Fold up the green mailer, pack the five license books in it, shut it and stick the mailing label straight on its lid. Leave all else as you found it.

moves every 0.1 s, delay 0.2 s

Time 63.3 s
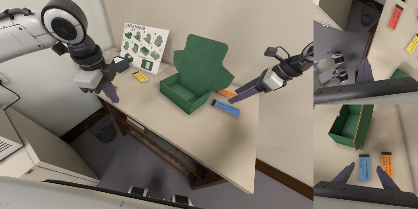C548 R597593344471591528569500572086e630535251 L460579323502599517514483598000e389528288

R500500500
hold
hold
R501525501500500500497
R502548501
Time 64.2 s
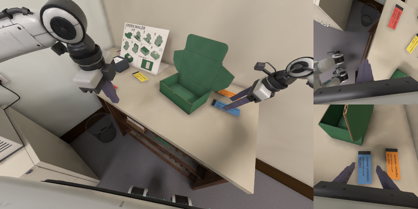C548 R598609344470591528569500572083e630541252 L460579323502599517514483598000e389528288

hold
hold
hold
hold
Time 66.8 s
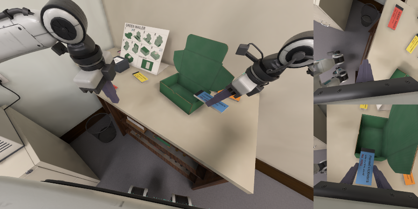C548 R559586336475592531578500562057e623530261 L460579323502599517514483598000e389528288

R467501550
R470511546e460501532
R476525538e465510526
R487541523e480520515
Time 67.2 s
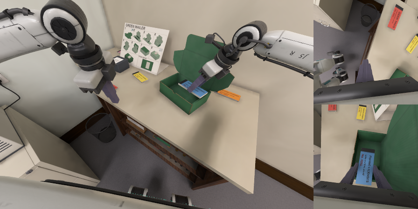C548 R544586357475592531578501562057e605530279 L460579323502599517514483598000e389528288

R496553508e495525504
R501548501
R502533500
R501515500
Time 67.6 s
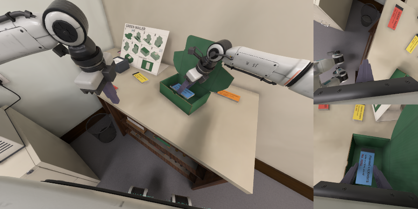C548 R539605365475592532578500562057e599540283 L460579323502599517514483598000e389528288

hold
hold
hold
R500500500500500500517
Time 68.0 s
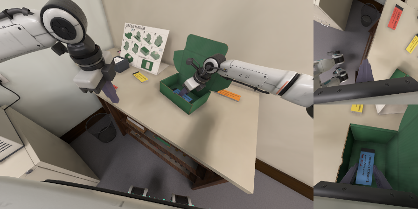C548 R539611365475591532578500562057e599542283 L460579323502599517514483598000e389528288

hold
hold
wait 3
R500486500
R500461500
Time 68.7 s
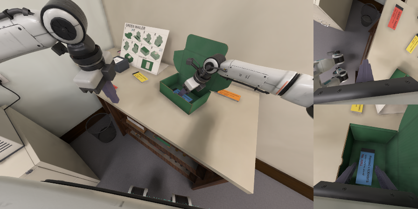C548 R539611365475591532578500562074e599542283 L460579323502599517514483598000e389528288

R503445496
R507444490
R515459478
R525480462
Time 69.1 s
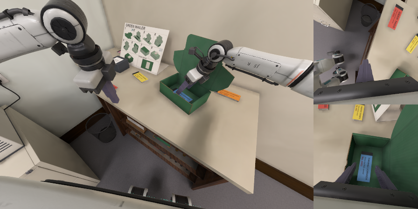C548 R540593364475591533579499562074e602532281 L460579323502599517514483598000e389528288

R533495451
R535500448
R534502449e539499453
R534503449
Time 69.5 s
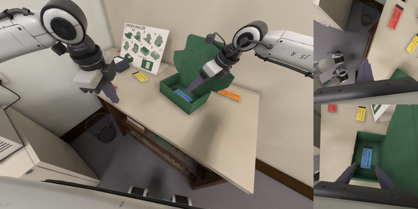C548 R551585347475591533579499562074e620530266 L460579323502599517514483598000e389528288

R539503454499500501505
R546503464501502502500
R551505484504504503500
R553507508506505505500
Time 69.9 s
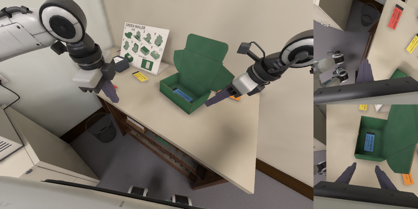C548 R568585327474590534579499561074e634532243 L460578323502599517514483598000e389528288

R553507525508506506504
R551506533509507506500
R548505538508507505503
R542505544507506504500e496503514
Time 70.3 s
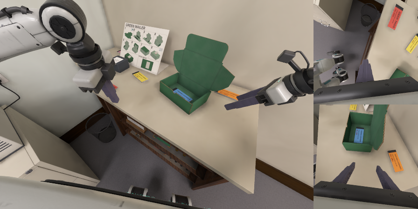C548 R591587332471584546584500554083e637536231 L460578323502599517514483598000e389528288

R533506550506504503500e494502529
R524506555504503501500e487502542
R516505557
R510504557
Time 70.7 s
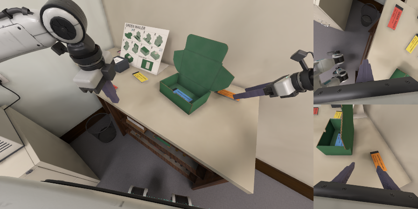C548 R608590352469577555588501548086e634538243 L460579323502599517514483598000e389528288

R506504547
R502502526
hold
hold
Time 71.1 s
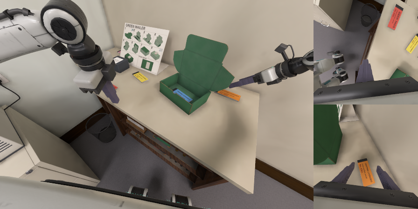C548 R612592373469577556588501548086e624540261 L460579322502599517514483598000e389528288

hold
R500525503
R501548505500501500500
R500548504500501501500
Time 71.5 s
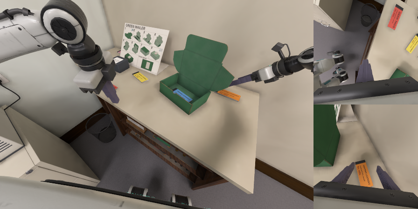C548 R612593374470577557588499547086e623542262 L460579323502599517514483598000e389528288

R500532502
R500517500
R500506500500500499460
R500501500500500499460
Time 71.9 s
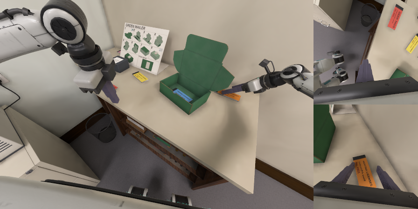C548 R612611375470577557588500547086e621549264 L460579323502599517514483598000e389528288

R500500500500500500460
R501500499500501500472
hold
hold
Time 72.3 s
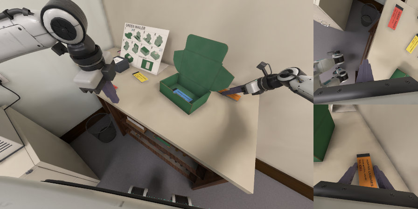C548 R612611376470577557588500547057e621549263 L460579323502599517514483598000e389528288

hold
hold
R499476495
R498455488
R496457471500502500500
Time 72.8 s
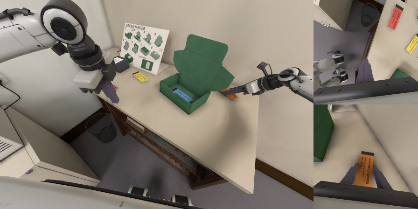C548 R612611375471577557589500546057e623547262 L460579323502599517514483598000e389528288

R493474456500504501500
R490482447500503501500
R486484445499502501500e520489449
R478487448499499501500e513492455
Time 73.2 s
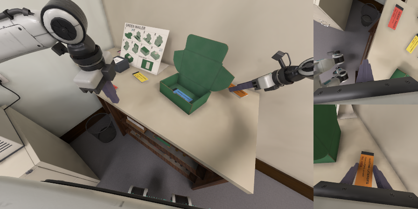C548 R610594360474576559591499542057e634540243 L460579323502599517514483598000e389528288

R469489452499496501500e508497462
R461492458499493501500e504499472
R455494463499491500500e502498481
R451495467499489500500
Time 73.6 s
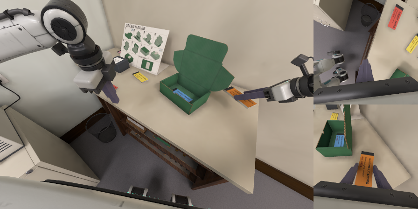C548 R599589338472576558590499544057e638537225 L460579323502599517514483598000e389528288

R449496471500489501500
R447496486500490501500
R447496504499492501500
R452497524499494500500
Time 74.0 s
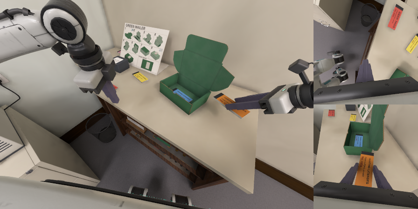C548 R578587325464576553583499557057e638537225 L460579323502599517514483598000e389528288

R460498540e484495557
R465498548e479494557
R467498550e474495554
R467498549
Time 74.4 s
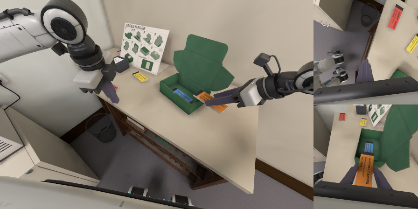C548 R558585337460577549578500562057e631535249 L460579323502599517514483598000e389528288

R468499549
R470506547
R474517542
R484535527
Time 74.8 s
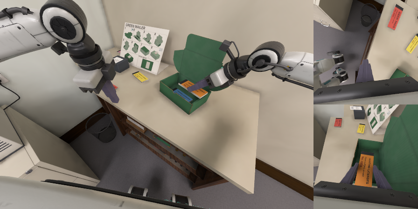C548 R543585358460577549578500563057e617535270 L460579323502599517514483598000e389528288

R495549511
R501545503
R502532500e499512500
R501517500e500505499
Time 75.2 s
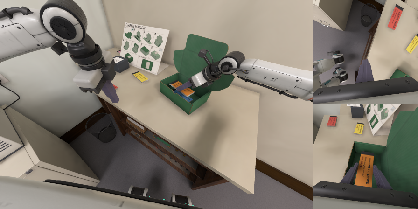C548 R537601367460577550578500562057e610543275 L460579323502599517514483598000e389528288

Re499501501
hold
hold
R500500499500500500517
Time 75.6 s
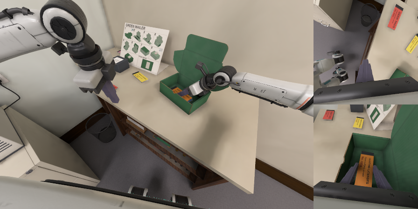C548 R537608367460577550578500562057e610544275 L460579323502599517514483598000e389528288

hold
hold
hold
hold
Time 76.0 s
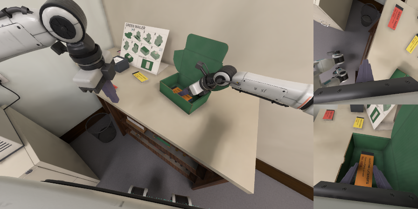C548 R537607367460577550578500562057e610544275 L460579323502599517514483598000e389528288

hold
R500497500
R500476500
R501452499
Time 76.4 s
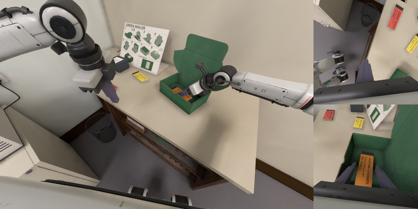C548 R537607367460577550578500562074e610544275 L460579323502599517514483598000e389528288

R505444491499498497500
R509451479496494492500
R516467464494490485500
R522482451492487480500
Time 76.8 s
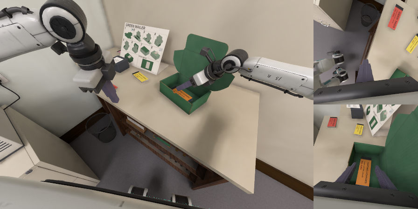C548 R539588364462579549577498564074e613534273 L460579323502599517514483598000e389528288

R526490445491485478500e508473487
R528492445491485477500
R528492444490485477500
R528491444490485477500
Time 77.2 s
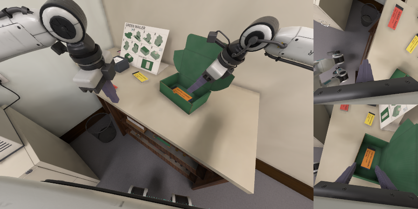C548 R549580343479592534560485578074e617522267 L460579323502599517514483598000e389528288

R529490445490485477500
R528490445490486477500
R528489445490486477500
R528488448490486478500e499483492
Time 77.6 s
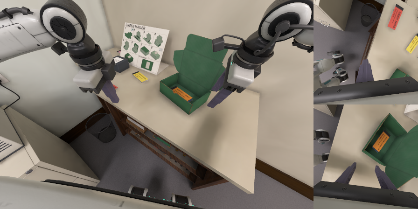C548 R561575319506598520534479592074e619515262 L460579323502599517514483598000e389528288

R519492467493491485500e498487495
R507498488
R501501498
hold
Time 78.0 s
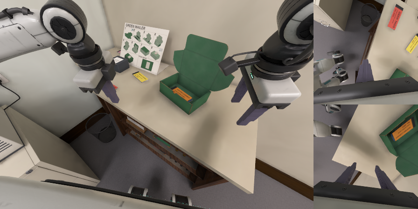C548 R571571302528595514514482597074e619510260 L460579323502599517514483598000e389528288

hold
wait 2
R499501500
hold
hold
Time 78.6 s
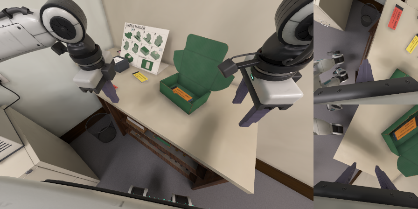C548 R571571302528595513514483597074e619510260 L460579323502599517514483598000e389528288

hold
B500500502
B500500509
B500500520
B500500531
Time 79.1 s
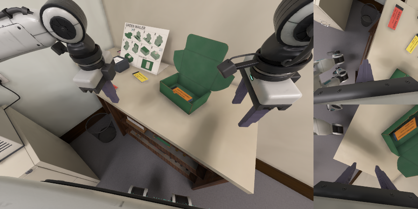C548 R570571302528595513514483597074e618510261 L460579323502599517514483598000e388528287

L499500499 B500500541
L499500499 B500500550
R499500500500499500500 L499500500 B500500558
B500500565
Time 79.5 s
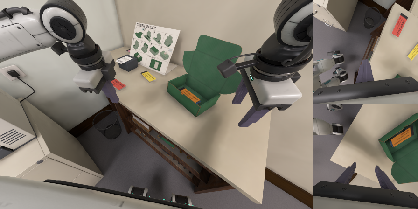C548 R570571302528595513514483597074e617510263 L460579322502599517514483598000e387528285

B500500571
B500500574
R500500501 B500500576
B500500577
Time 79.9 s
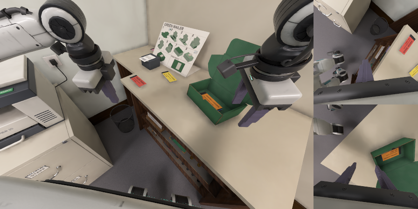C548 R570571302528595513513483598074e617510263 L460579322502599517514483598000e386528284

R500500500 L499500500 B500500577
B500500574
B500500569
B500500564
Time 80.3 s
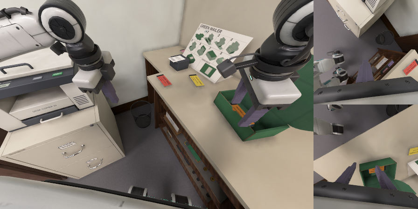C548 R570571302528595513513483598074e617510263 L459579322502599517514483598000e386528284

L501500500 B500500557
B500500549
B500500539
B500500529
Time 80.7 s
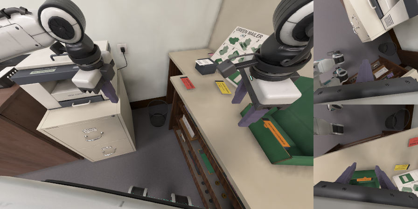C548 R570571302528595513513483598074e618510262 L460579322502599517514483598000e387528286

R501500499 L501500500 B500500519
B500500508
L501500500 B504500501
R501500500 B513500499
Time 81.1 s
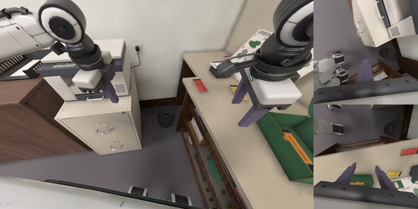C548 R570571302528595513513483598074e619510260 L460579322502599517514483598000e389528288

B525500500
B535500501
B544500500
B551500500
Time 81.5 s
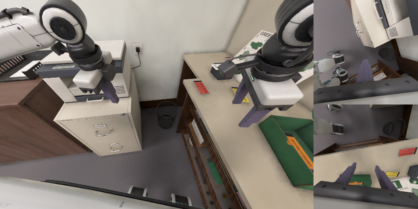C548 R571571302528595513513483598074e619511262 L460579323502599517514483598000e389528290

B557500500
B561500500
B564500500
B566500500
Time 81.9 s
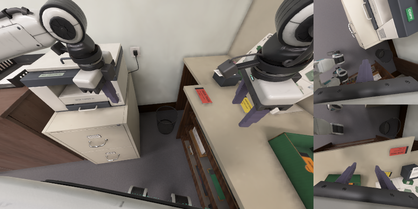C548 R571571302528595513513483598074e619511263 L460579323502599517514483598000e389528292

B566500500
B563500500
B559500500
B554500500
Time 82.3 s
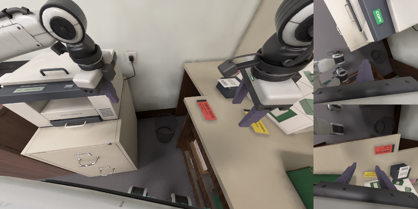C548 R571571302528595513513483598074e619510263 L460579322502599517514483598000e389528291

B548500500
B540500500
B531500500
B520500500
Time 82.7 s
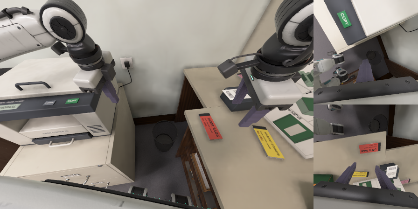C548 R571571302528595513513483598074e619510261 L460579322502599517514483598000e389528290

B510500500
B502500498
B499500493
B500500486
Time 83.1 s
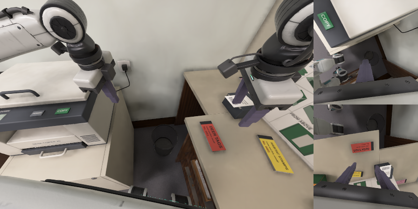C548 R571571302528595513513483598074e619510259 L460579322502599517514483598000e389528288

B501500479
R500500500500501500500 L501500501 B501500473
B500500467
B500500461
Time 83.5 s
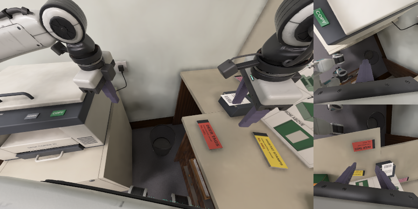C548 R571571302528595513514483598074e619510258 L460579322502599517514483598000e390528289

R501500500 B500500454
B500500448
L501500500 B500500444
B500500439
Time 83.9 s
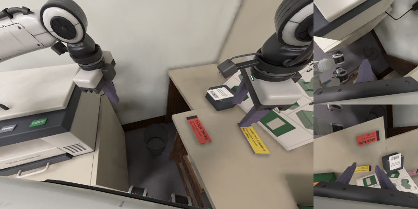C548 R571571302528595513514483597074e620510257 L460579323502599517514483598000e391528290

B500500434
B500500430
R501500499 B500500427
B500500424
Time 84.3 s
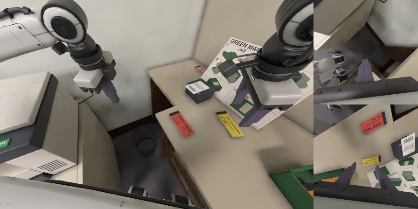C548 R571571302528595513514483597074e620510256 L460579323502599517514483598000e391528291

B500500422
B500500420
B500500418
L501500500 B500500417
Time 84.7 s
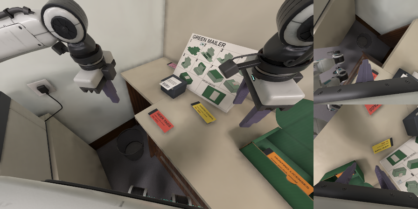C548 R571571301528595513514483597074e621511256 L460579323502599517514483598000e392528292

B500500417
L500500500 B500500418
B500500418
B500500419
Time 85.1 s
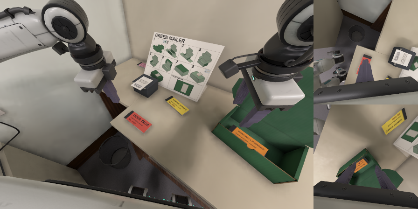C548 R571571301528595513514483597074e621511256 L460579323502599517514483598000e392528292

B500500422
B500500425
B500500427
B500500430
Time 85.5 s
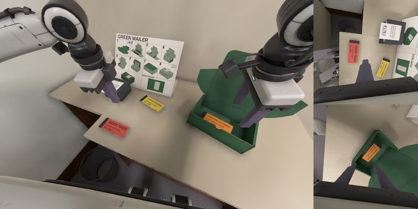C548 R571571301528595513514483597074e620511256 L460579323502599517514483598000e391528292

B500500434
B500500439
R499500500 B500500444
L499500500 B500500449
